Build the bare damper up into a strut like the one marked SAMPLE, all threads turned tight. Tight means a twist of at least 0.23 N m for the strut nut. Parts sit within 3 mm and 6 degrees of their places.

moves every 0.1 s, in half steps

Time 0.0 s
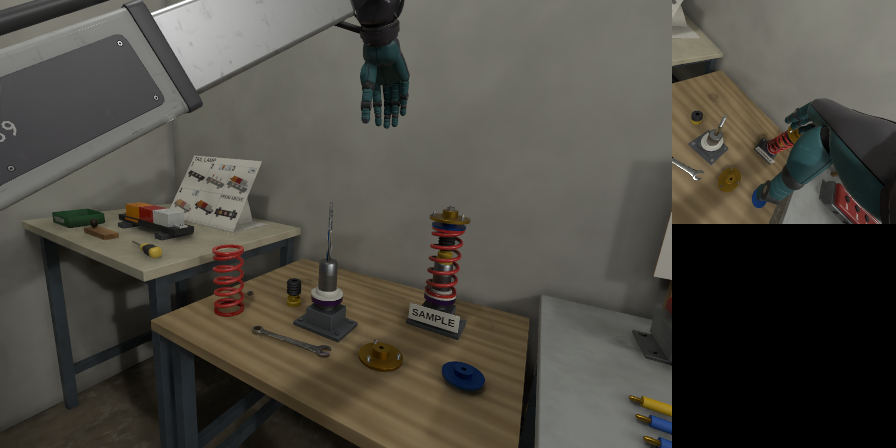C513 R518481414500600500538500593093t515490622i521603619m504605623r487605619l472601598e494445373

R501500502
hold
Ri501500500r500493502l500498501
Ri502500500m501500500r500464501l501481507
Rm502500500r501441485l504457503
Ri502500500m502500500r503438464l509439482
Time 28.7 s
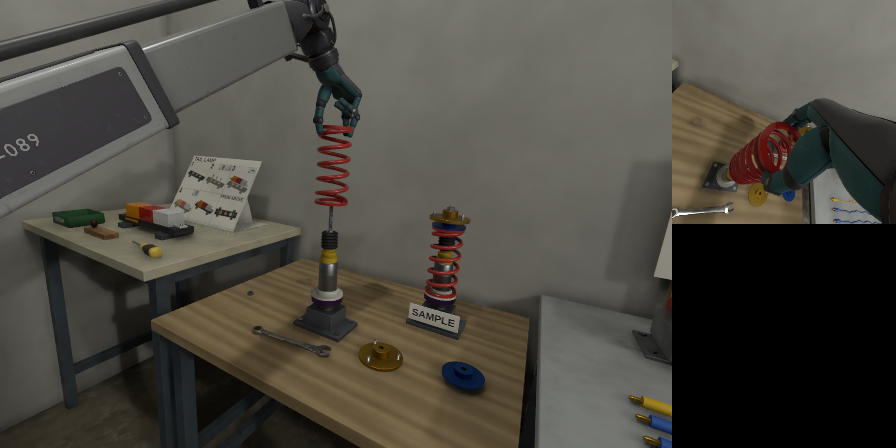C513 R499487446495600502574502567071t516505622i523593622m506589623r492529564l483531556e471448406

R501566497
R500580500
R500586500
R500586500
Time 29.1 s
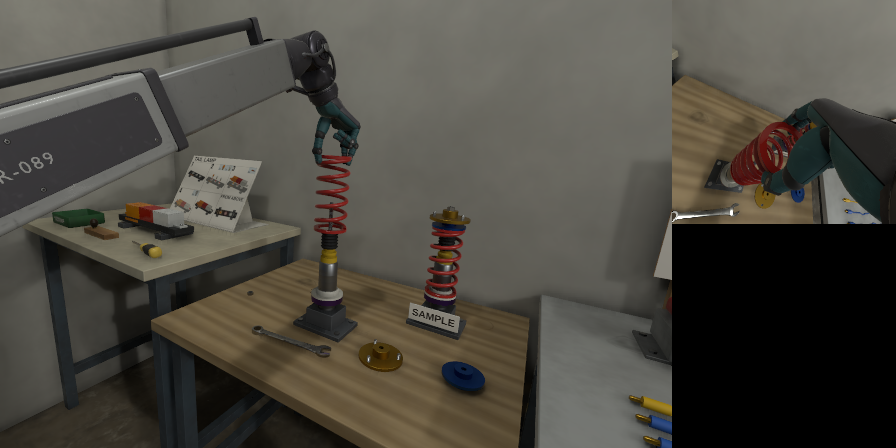C513 R499502446495600502574503567071t516505622i523593622m506589623r492529564l483531556e471464405

R499588498
R499588498
R502584499
R502578499
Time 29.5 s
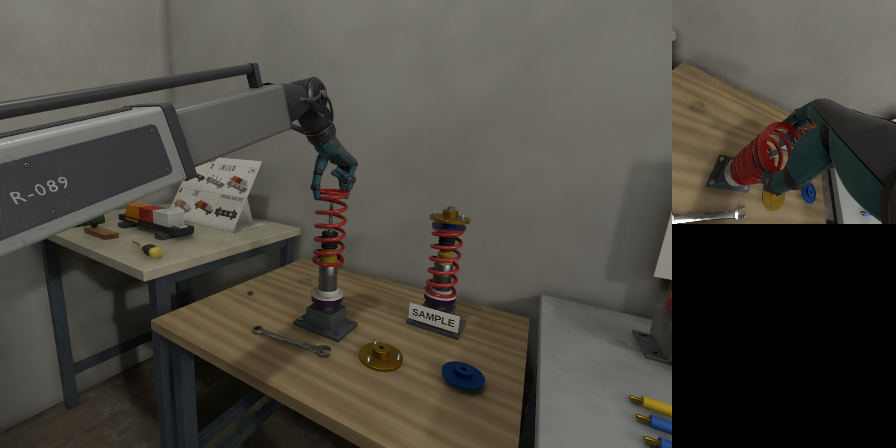C513 R499525446495600502574503567071t516505622i523593622m506589623r492529564l483531556e470482404

R502568499
R499556498t500531495
R499544498
R499536498
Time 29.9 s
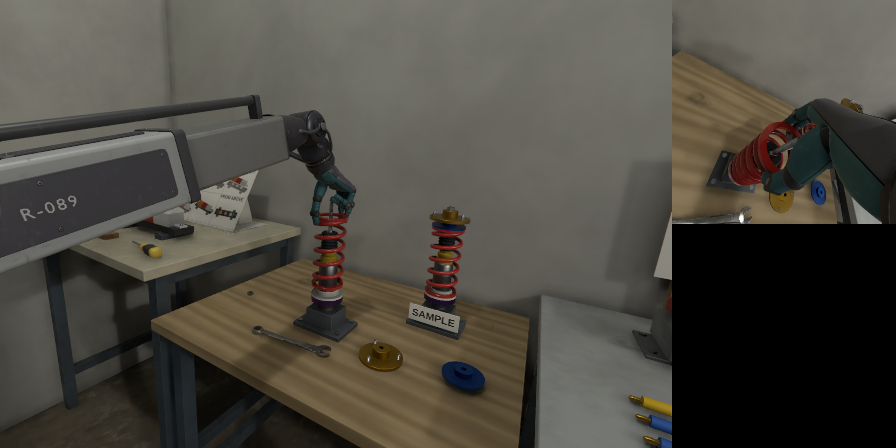C513 R499538446495600502574503567071t516505622i523593622m506589623r492529564l483531556e470494403

R500522500
R500514500
hold
hold
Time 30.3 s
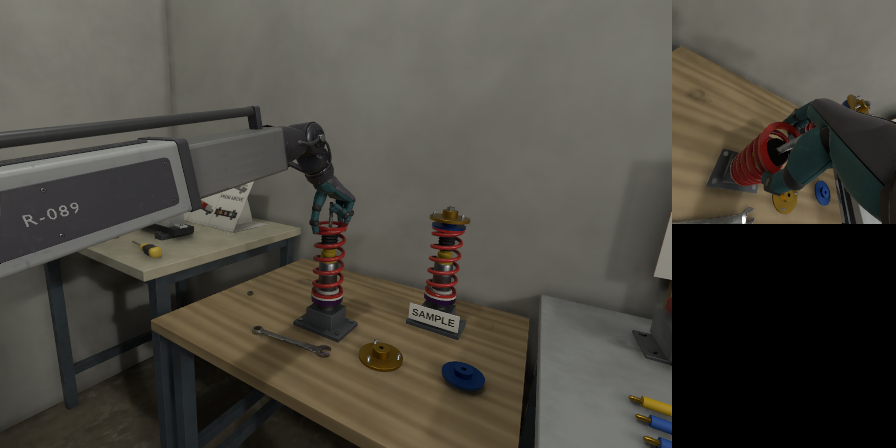C513 R499543446495600502574502567071t516505622i523592622m506589623r492529564l483531556e470498403

hold
R502502499t499516499i500496501m500490499r500500499
Rt500501500i500501500m500501500r500500499l500500499
R503502501501498502500t500499500r500500499l500500499
R501500502r499500500l500500501
